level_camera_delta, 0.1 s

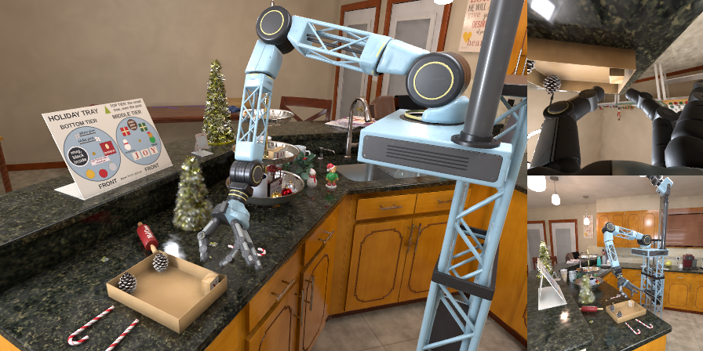R -130 583 876, -30 70 -65, 91 -1 -42, 37, tips 0 -31 176, 30 125 157, 0 29 178, -30 122 159. Base. Camera 681, 1 35 94, 100 -1 0

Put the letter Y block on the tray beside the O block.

R496508495501500501501t500500500i500500500m500500500r500503497 B500500500
